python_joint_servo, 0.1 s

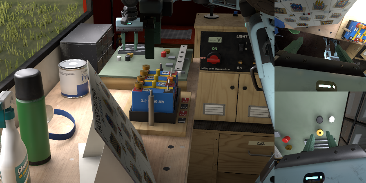R joints 111 50 -97 69 93 -85 -81, 580 -413 106, 1 0 -100, 98 17 1, 38. L joints 4 126 36 111 -51 92 -142, 375 339 345, 0 0 -100, 0 -100 0, 110. Torso joints 467. Base. Camera 228 1389 669, 16 -91 -39, -99 -17 -2
right.servo_j([1.945, 0.867, -1.697, 1.210, 1.630, -1.491, -1.406])
right.gripper.move(0.038)
left.servo_j([0.063, 2.208, 0.635, 1.933, -0.892, 1.604, -2.479])
left.gripper.move(0.110)
torso.move(0.467)
base.move(0.000, 0.000, 0.000)

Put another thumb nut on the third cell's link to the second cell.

right.servo_j([1.923, 0.868, -1.696, 1.208, 1.622, -1.470, -1.425])
